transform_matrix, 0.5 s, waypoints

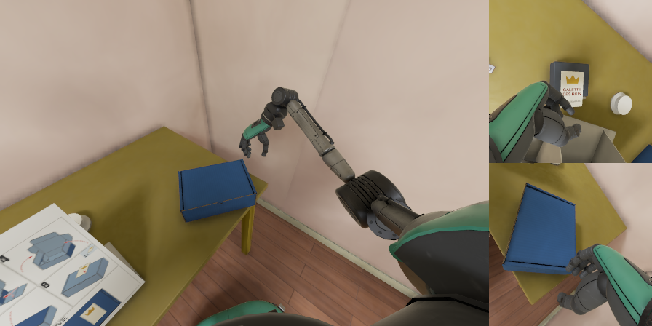R 554 -223 155, -10 -14 -98, 44 88 -17, 39, tips 15 20 124, 21 74 125, 4 74 125, -12 75 122, -28 76 109. L 262 639 202, 44 -80 -41, -26 -55 79, 9, tips 15 -30 124, 15 -63 125, 6 -44 74, -10 -40 66, -21 -39 60. Base. Head -18 42. Camera 106 -26 591, 67 -23 -71, -31 -95 2
right matrix: -0.892 0.442 -0.101 0.554 0.452 0.880 -0.145 -0.223 0.025 -0.175 -0.984 0.155; gripper: 0.039; thumb: 0.015 0.020 0.124; index: 0.021 0.074 0.125; middle: 0.004 0.074 0.125; ring: -0.012 0.075 0.122; little: -0.028 0.076 0.109
left matrix: 0.860 -0.265 0.436 0.262 0.235 -0.553 -0.800 0.639 0.453 0.790 -0.413 0.202; gripper: 0.009; thumb: 0.015 -0.030 0.124; index: 0.015 -0.063 0.125; middle: 0.006 -0.044 0.074; ring: -0.010 -0.040 0.066; little: -0.021 -0.039 0.060
base: 0.000 0.000 0.000
head: -0.313 0.727

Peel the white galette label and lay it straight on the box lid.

right matrix: -0.892 0.441 -0.102 0.554 0.452 0.880 -0.145 -0.223 0.026 -0.175 -0.984 0.154; thumb: 0.015 0.019 0.124; middle: 0.004 0.075 0.125; little: -0.028 0.077 0.109
left matrix: 0.720 0.147 0.678 0.239 0.692 -0.220 -0.687 0.645 0.048 0.964 -0.260 0.136; gripper: 0.010; index: 0.015 -0.064 0.125; middle: 0.006 -0.044 0.075; ring: -0.010 -0.040 0.067
